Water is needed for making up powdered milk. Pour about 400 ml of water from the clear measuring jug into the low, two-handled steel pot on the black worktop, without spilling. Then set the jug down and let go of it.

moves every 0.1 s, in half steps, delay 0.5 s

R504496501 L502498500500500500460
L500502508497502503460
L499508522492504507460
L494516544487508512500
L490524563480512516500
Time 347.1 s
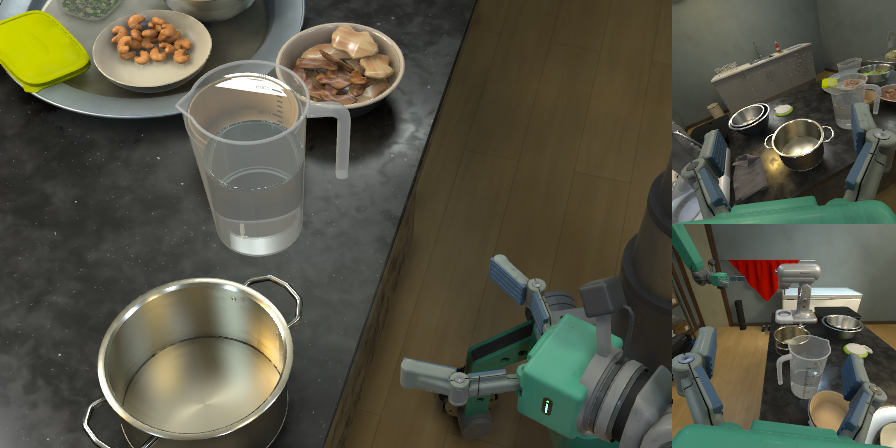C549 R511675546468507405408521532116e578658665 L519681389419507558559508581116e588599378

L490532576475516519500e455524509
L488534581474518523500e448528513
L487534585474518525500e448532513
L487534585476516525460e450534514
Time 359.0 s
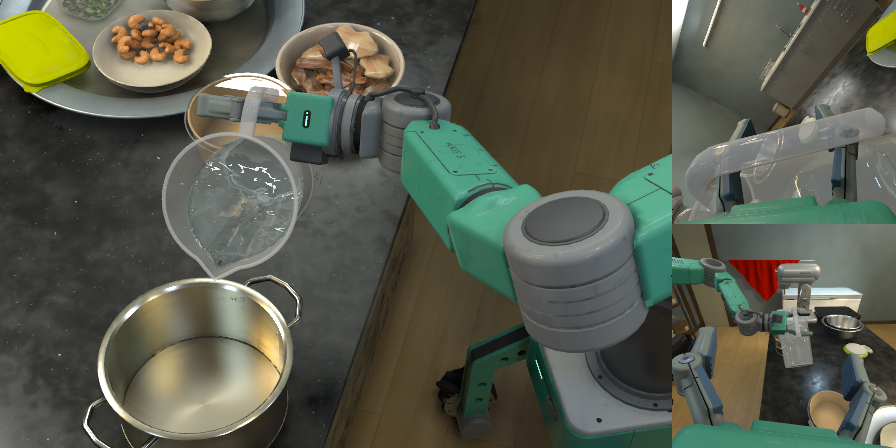C549 R511675546468507405408521532116e579658665 L464706477403505525523564574065e546670390

L502488490505500497500
L503492495503500497500
L505490497503500497500
L505490497
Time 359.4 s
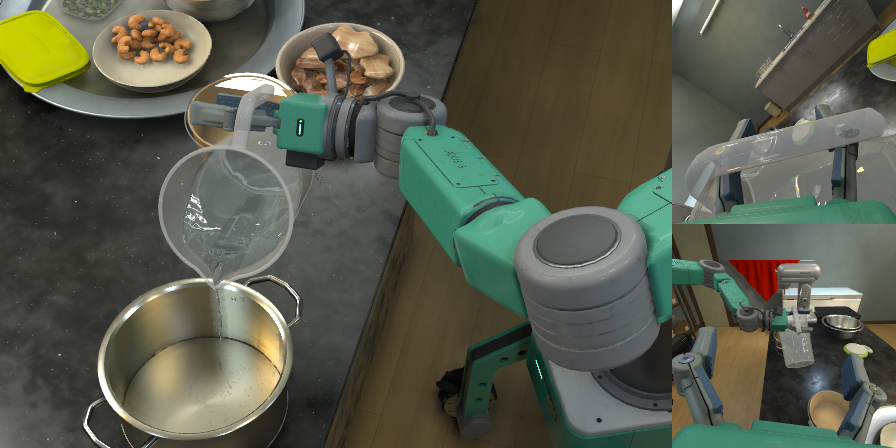C549 R511675546468507405408521532116e579658665 L462705474404506526524555580065e548672387

L503490497501500496500
L503490495
L503490495503500497500
L503490497
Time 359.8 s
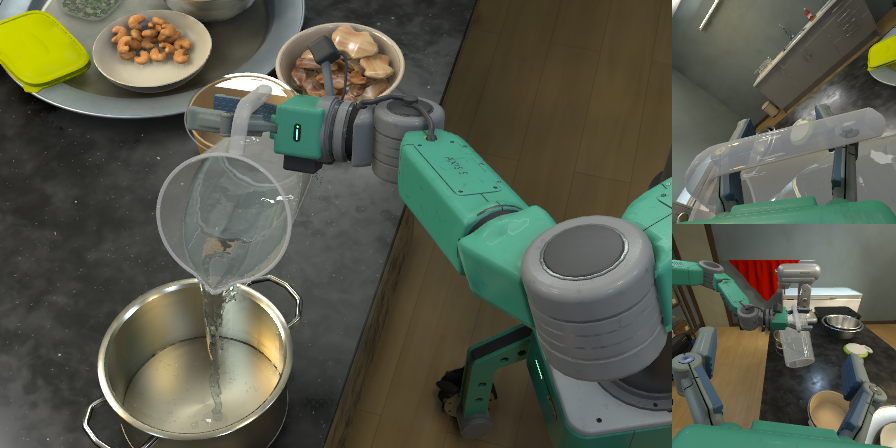C549 R511675546468507405408521532116e579658665 L462704473404506526525552582065e549673386

L503490497502500498500
L503490495502500498500
L503492495503500497500
L503490497
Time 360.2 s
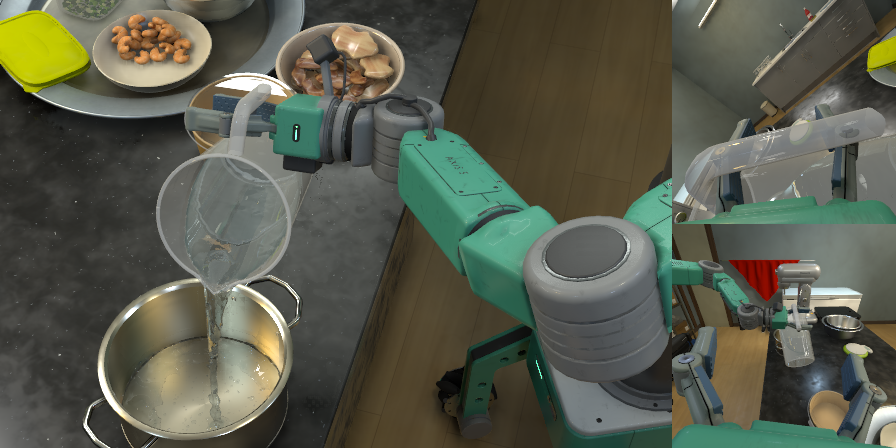C549 R511675546468507405408521532116e579658665 L462704472404506526526551582065e549672386

L503490497503500497500
L503490495
L503490495503500497500
hold
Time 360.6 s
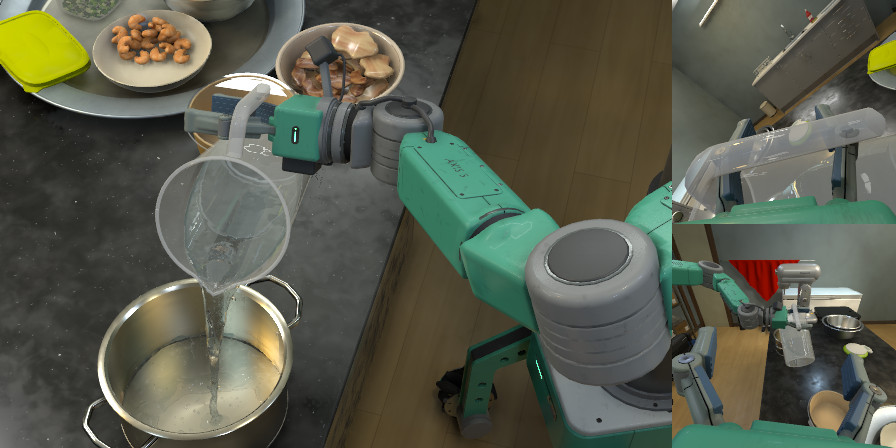C549 R511675546468507405408521532116e579658665 L462704472404506526526549583065e549673385

L503490497503500497500
hold
L503492495503500497500
L503492495
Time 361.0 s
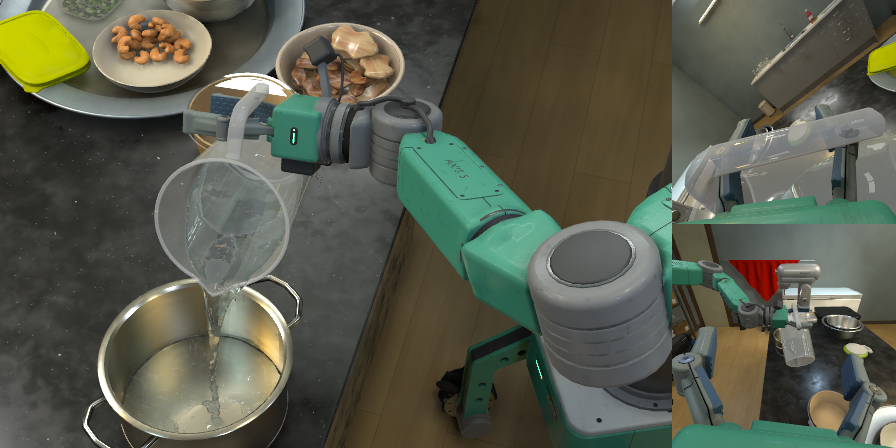C549 R511675546468507405408521532116e579658665 L461703471404506526526547584065e550672385

L503490495502500498500
L503490497502500498500
L503492497503500497500
L503492497503500497500
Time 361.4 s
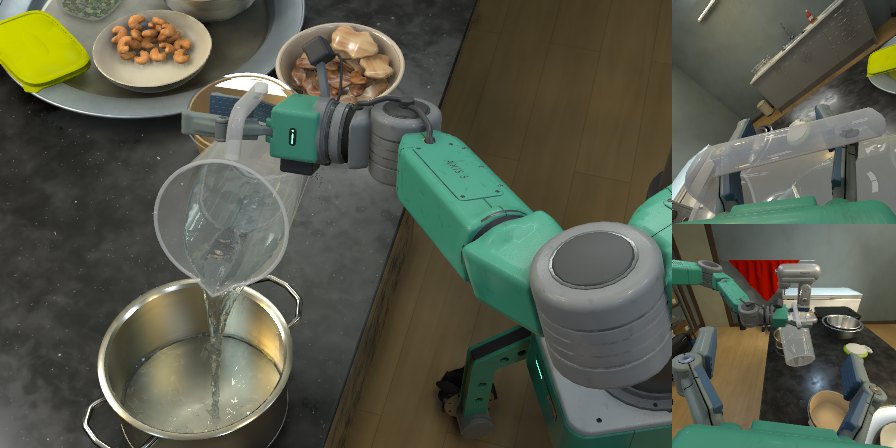C549 R511675546468507405408521532116e579658665 L461703470404506527526545585065e550672384

hold
L506494499498500498500
L507496506494500499500
L510500512489500502500
